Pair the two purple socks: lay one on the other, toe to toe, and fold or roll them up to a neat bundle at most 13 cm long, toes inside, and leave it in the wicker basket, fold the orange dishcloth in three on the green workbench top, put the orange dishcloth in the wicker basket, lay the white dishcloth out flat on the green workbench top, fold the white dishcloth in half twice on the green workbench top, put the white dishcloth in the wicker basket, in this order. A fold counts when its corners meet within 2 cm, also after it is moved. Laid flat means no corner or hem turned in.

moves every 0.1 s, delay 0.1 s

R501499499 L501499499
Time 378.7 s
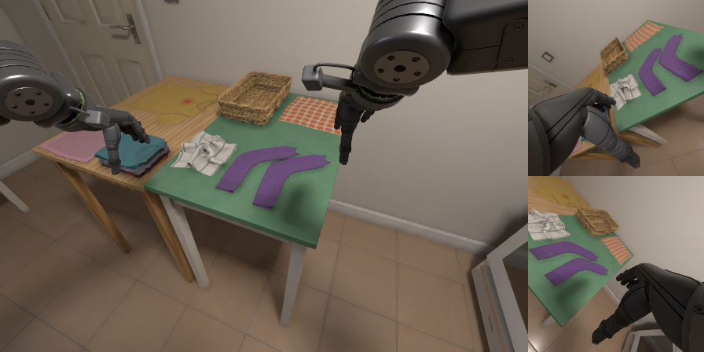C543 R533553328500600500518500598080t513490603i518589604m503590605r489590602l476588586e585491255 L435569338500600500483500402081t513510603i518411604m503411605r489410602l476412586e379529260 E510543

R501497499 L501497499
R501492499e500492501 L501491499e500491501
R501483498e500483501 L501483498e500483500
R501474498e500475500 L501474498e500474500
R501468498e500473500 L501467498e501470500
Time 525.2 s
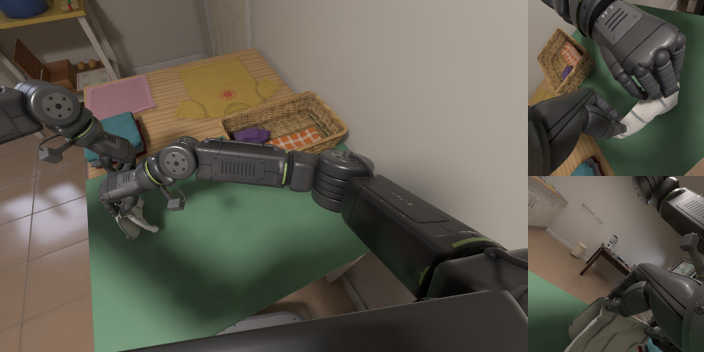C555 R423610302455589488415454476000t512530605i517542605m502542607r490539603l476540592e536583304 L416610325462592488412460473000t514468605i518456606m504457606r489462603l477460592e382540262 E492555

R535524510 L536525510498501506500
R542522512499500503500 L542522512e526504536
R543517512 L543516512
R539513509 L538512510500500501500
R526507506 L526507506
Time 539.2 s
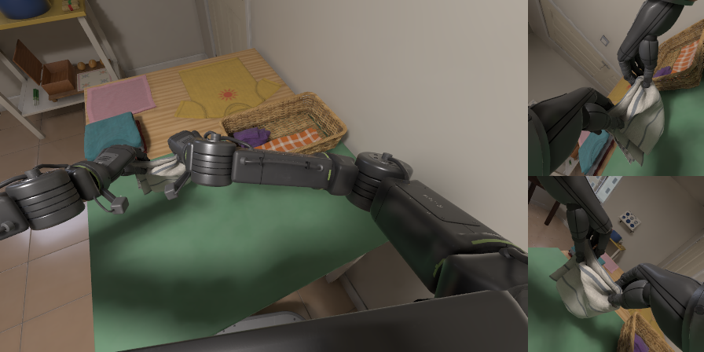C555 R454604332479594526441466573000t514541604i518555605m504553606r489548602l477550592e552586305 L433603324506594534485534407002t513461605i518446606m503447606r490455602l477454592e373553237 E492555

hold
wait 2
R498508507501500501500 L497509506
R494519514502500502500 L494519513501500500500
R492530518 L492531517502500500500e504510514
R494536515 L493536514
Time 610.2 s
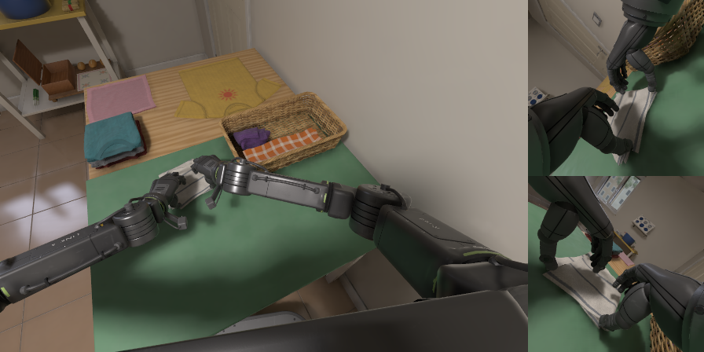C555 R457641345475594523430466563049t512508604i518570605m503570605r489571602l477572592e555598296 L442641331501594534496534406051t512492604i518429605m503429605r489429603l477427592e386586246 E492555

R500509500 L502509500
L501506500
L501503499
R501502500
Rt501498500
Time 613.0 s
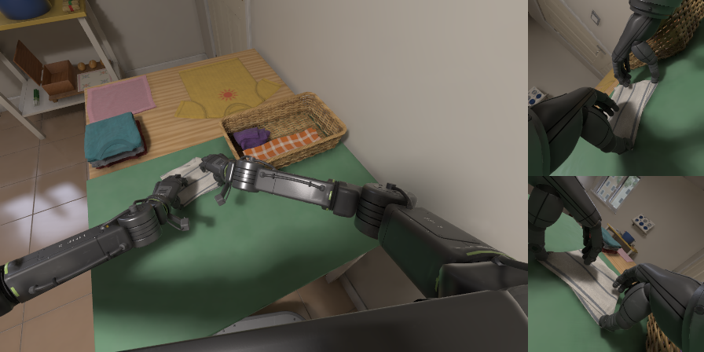C555 R461643349475594523431466564050t512508605i518570605m503570605r489571602l477573592e558598296 L442643332501594533496533406050t513491605i518429605m503429605r489429603l477427592e387588247 E492555

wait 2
Lt501505500
Rt498495500
hold
R502502500501501500500t500503500i500494500m500494500r500494500l500494500
R503503499501504501500t500510500i500488500m500489500r500489500l500489500
R504503499502506501500t500511500i500488500m500488500r500488500l500489500 Lt501505501
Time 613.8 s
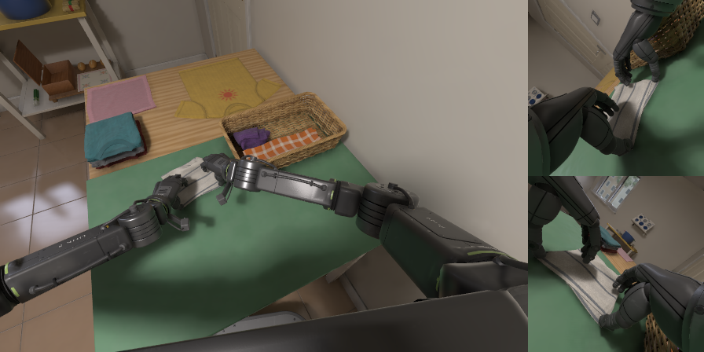C555 R462643349475594523431466564048t513509605i518570605m503569605r489570602l477571592e558598296 L442644332501594533496533406050t513492604i518429605m503429605r489429603l477427592e387588246 E492555

R504503498502508501500t500511500i500495500m500495500r500495500l500496500
R503502498502509501500t500503500i500496500m500495500r500495500l500495500
R503501498501509501500t500504500l500497500
R503501498501509501500t500502499r500493500l500493500 Lt502506500
R504501498501508501500t500501500r500499500l500499500
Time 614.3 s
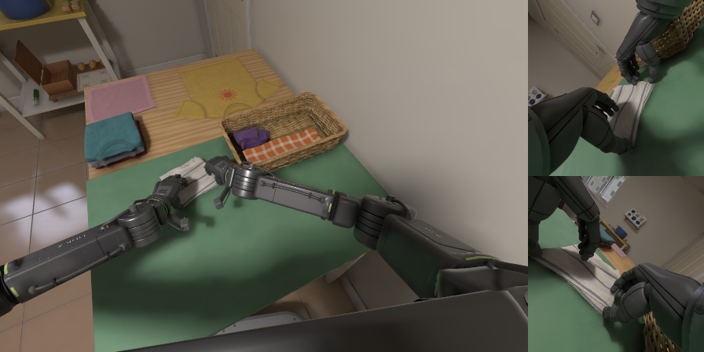C555 R463644348476593527438464570023t513521605i518558605m503557605r489558602l477559592e558602292 L442643332501594533496533406050t512492605i518429605m503429605r489429603l477427592e387588246 E492555

R504501498502508501500
R504500498502508501500
R504500498502509501500
R504500498502509501500e495506492
R503501498501509501500t499498500
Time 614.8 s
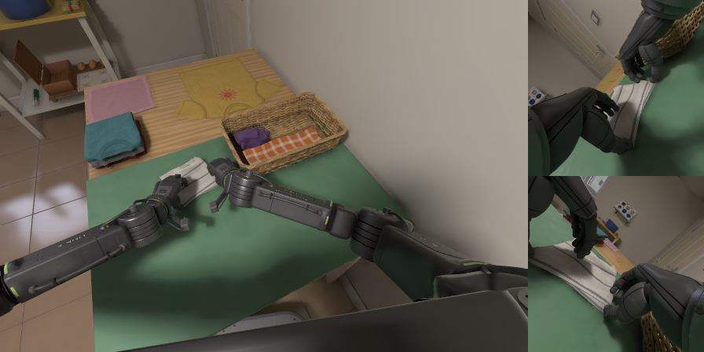C555 R465644348479593531448462576020t513524604i518557605m503556605r489557602l477558592e556606287 L442643332501594533496533406050t512492605i518429605m503429605r489429603l477427592e387588246 E492555

R503501498501509501500
R502501498499507499500
R501501499494504497500
R500501501490502495500
R500501502488501494500t499497501 Lt502506499
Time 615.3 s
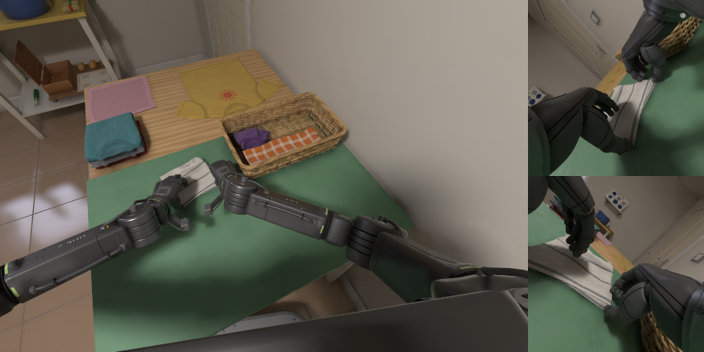C555 R466645347483593533456463582020t513524604i518557605m503556605r489557602l477558592e554608285 L442644332501594533496533406050t513492605i518429605m503429605r489429603l477427592e387588246 E492555

R500501502487501493500t500497501
R500502502487500493500t500496501
R500502502487500493500 Lt502506500
R499502501487500493500
R500502501487501493500t499495501
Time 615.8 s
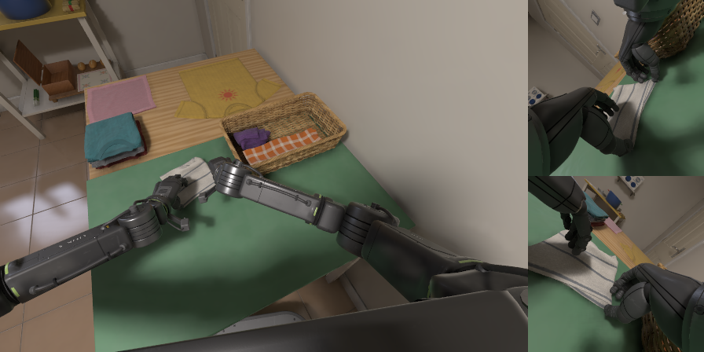C555 R466646348492599515455483587019t513524604i518557605m503556605r489557602l477558592e550604290 L442644332501594533496533406051t513492604i518429605m503429605r489429603l477427592e387588246 E492555

R500503502487501493500
R500502502489501494500t500495501
R500502501493500497500
Rt500499501
R501502499t500502500
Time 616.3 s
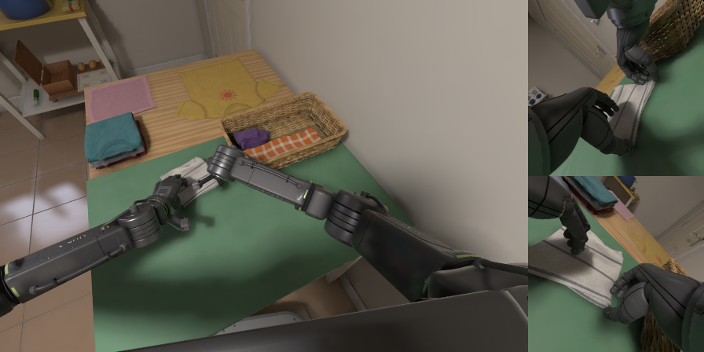C555 R466646348501600498455502589024t512520605i518556605m503556605r489557602l477558592e544600294 L442644332501594533496533406051t513492604i518429605m503429605r489429603l477427592e387588246 E492555

Rt500503499i499501501
hold
L500501499t502505500
L500494499
L499486501
Ri501501501 L494482507501499500500
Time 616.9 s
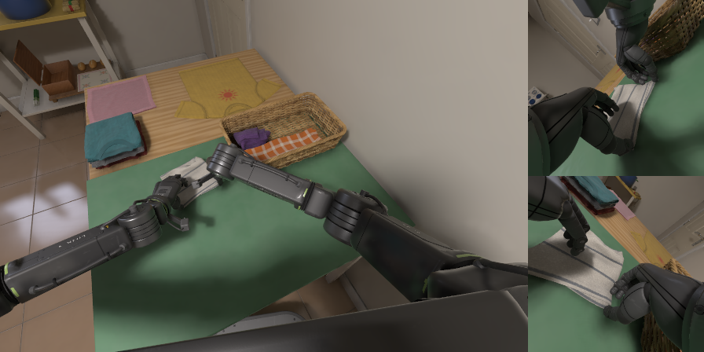C555 R465646348501600498455502589021t512522604i517556605m503556605r489557602l477558592e544600294 L442643332501594533496533406052t514493604i518429605m503429605r489429603l477427592e387588246 E492555

L487482514501498499500t499498500
L482486520501496499500t498496500
L479490523500496500500
Ri500502500 L478492524500495500500
L480493521501496500500
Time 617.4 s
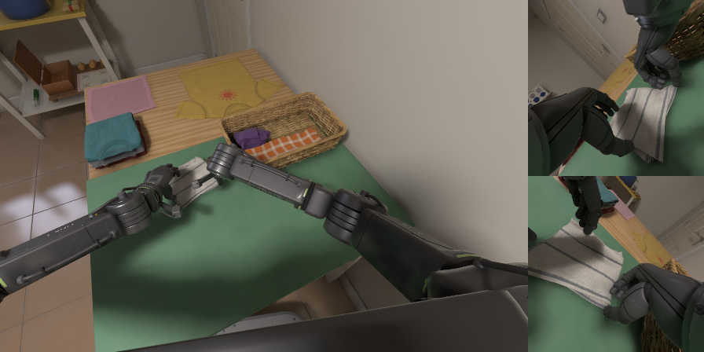C555 R465646348501600498455502589021t512522604i518555606m503556605r489557602l477558592e544600294 L436637338500594534499534406052t513494604i518429605m503429605r489429603l477427592e386584248 E492555

L487495515
L494497507
Ri501503500
hold
hold
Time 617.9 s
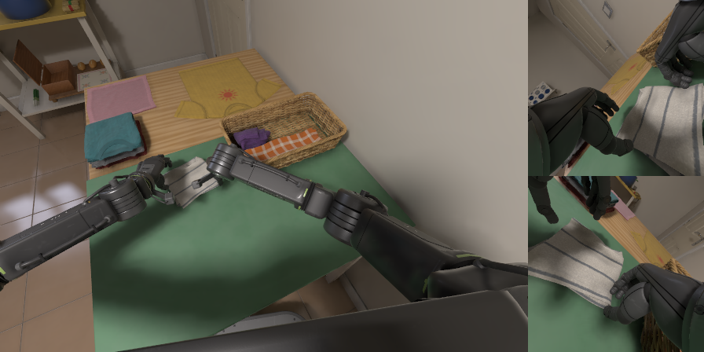C555 R466646348501600498455502589021t512522604i518556605m503556605r489557602l477558592e544600294 L431636344499594535503535406051t513493604i518429605m503429605r489429603l477427592e386583249 E492555

hold
Ri500502501 L500505504500497500500
L500510509499495500500
L500514512499494500500
Ri500502501 L500514513499493500500e512510513
L500513512500494500500e511509512
